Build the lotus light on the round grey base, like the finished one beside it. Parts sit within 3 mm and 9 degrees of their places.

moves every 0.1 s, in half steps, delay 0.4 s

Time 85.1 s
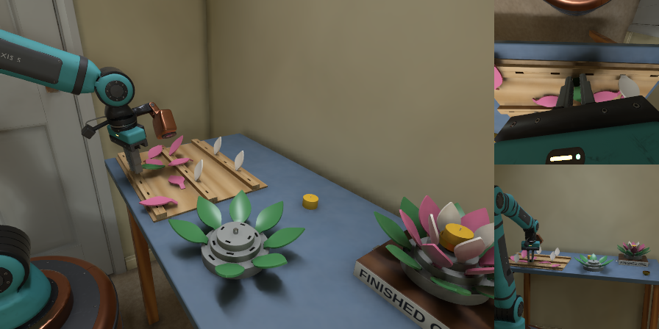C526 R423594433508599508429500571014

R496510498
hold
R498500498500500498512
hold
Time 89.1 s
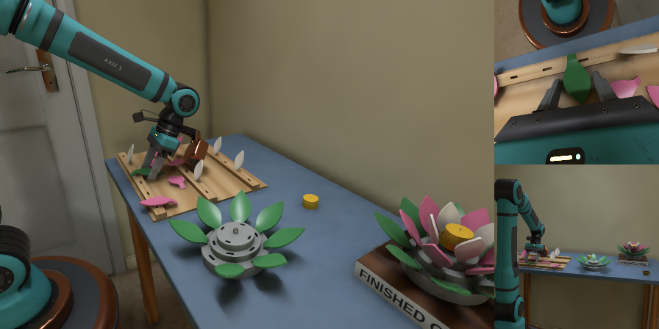C526 R429599438458587475446498584059

hold
hold
hold
R500478500
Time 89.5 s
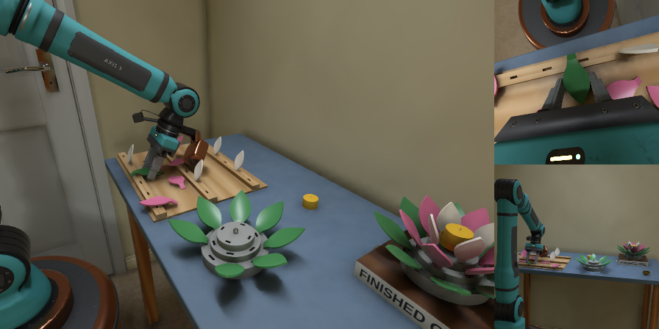C526 R429599438458587475446498584044

R500456498500502498500
R507422484
R516400467496508498500
R534398436487530491500
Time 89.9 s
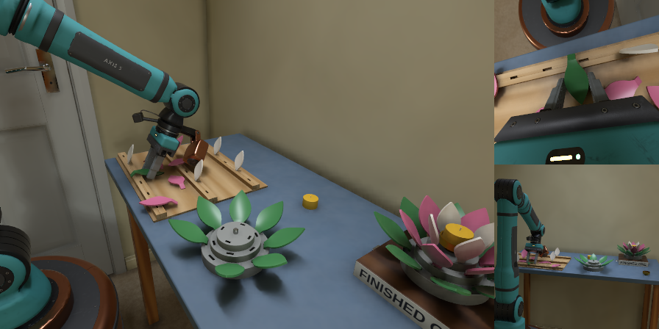C526 R429599438458587475446498584042

R548412409473554482500
R557438392466574474500
R558462390460584471500
R555480395460588469500
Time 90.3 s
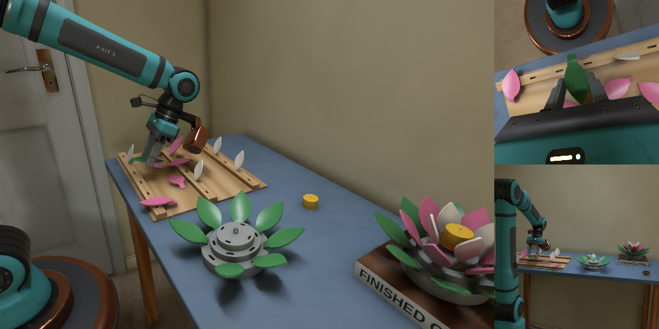C526 R432584433458588476452501587042

R553492401460590469500
R550498405460590469500
R548500409460590471500
R546500411462590471500
